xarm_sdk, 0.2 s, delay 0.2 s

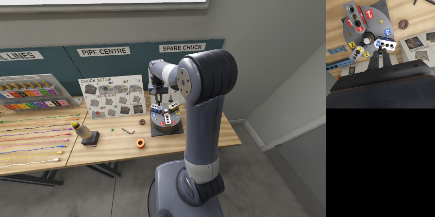R 501 131 202, 0 0 -100, 0 100 0, 14. Base. Head -5 50. Camera 17 147 699, 64 -6 -77, -9 -100 0
arm.set_servo_cartesian([500.8, 131.4, 201.9, -179.9, -0.3, 179.8])
arm.set_gripper_position(105)
base.move(0.0, 0.0, 0.0)
head.move(-5.1, 50.1)

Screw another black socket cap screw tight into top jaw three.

arm.set_servo_cartesian([498.6, 138.0, 198.1, -179.9, -0.3, 185.5])
arm.set_gripper_position(2)
base.move(0.1, 0.0, 0.0)
